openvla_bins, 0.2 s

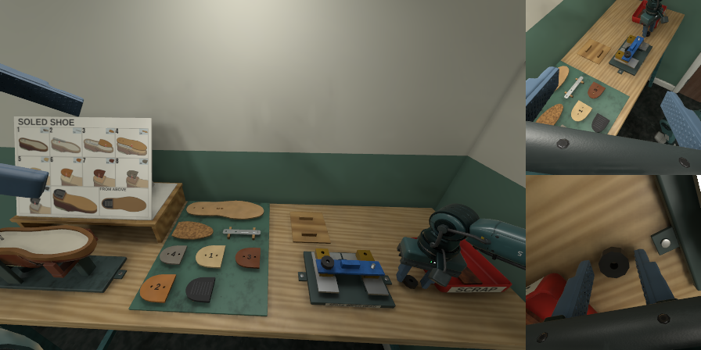R 385 268 520, 1 84 55, -95 -17 27, 45. L -188 -36 178, 72 25 65, 35 68 -64, 110. Base. Camera 531, 0 -84 -54

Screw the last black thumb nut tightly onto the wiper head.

128 132 131 128 129 129 104 128 128 128 128 128 128 255 128 128 128
